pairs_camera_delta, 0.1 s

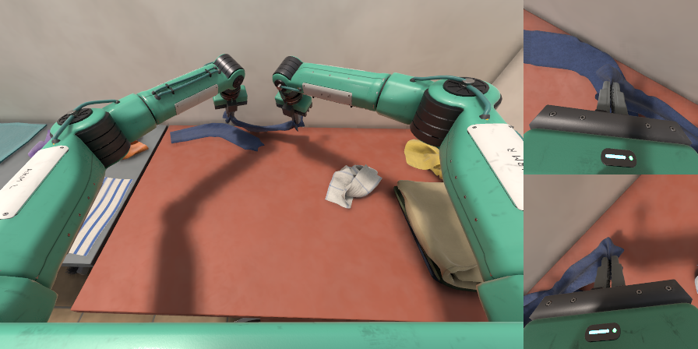R 127 -201 766, 25 35 90, 81 43 -39, 4. L -119 -231 793, -12 28 95, 96 -22 19, 4. Base. Head 0 48. Camera 1370, 0 -66 -75

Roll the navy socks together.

R: position x=-34 y=-1 z=+3 rotation rx=+0.5 ry=+0.2 rz=-0.2 grip=+1 | L: position x=-33 y=-2 z=+3 rotation rx=-0.3 ry=+0.0 rz=-0.4 grip=+2 | base forward=+0 left=+0 turn_left=+0.0 | head pan=-0.1 tilt=+0.0
